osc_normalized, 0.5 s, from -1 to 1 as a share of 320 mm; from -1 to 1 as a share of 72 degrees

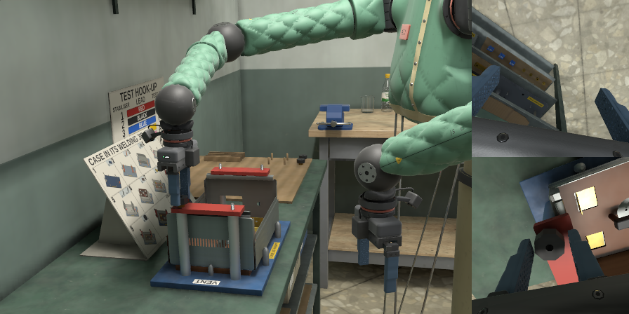R 805 197 206, 1 -1 -100, -50 -86 0, 41. L 454 456 102, 0 0 -100, 0 100 0, 110. Base. Camera 871 1358 583, -16 -96 -24, -98 18 -4

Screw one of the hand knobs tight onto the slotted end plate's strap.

[0.003, 0.002, 0.001, 0.002, 0.005, 0.801, 0.26, 0.000, 0.000, 0.000, 0.000, 0.000, 0.000, -1.00, 0.000, 0.000, 0.000]
